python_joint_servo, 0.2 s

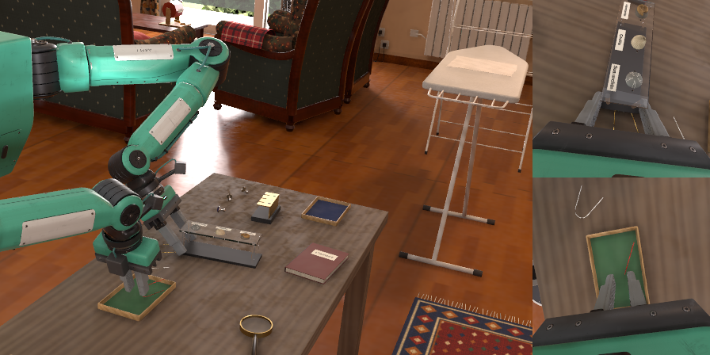R joints 83 29 -95 103 -90 64 -22, 540 -8 35, -3 35 -94, 100 9 0, 20. L joints 97 47 -126 135 -149 80 -63, 500 228 17, 62 15 -77, 23 -97 0, 59. Torso joints 562. Camera 1233 -990 742, -38 85 -37, 89 44 8
right.servo_j([1.450, 0.513, -1.654, 1.805, -1.579, 1.125, -0.390])
right.gripper.move(0.020)
left.servo_j([1.685, 0.812, -2.205, 2.353, -2.601, 1.391, -1.101])
left.gripper.move(0.059)
torso.move(0.562)

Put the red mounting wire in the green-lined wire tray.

right.servo_j([1.417, 0.539, -1.646, 1.803, -1.578, 1.084, -0.427])
right.gripper.move(0.019)
left.servo_j([1.686, 0.812, -2.205, 2.352, -2.601, 1.390, -1.102])
left.gripper.move(0.053)
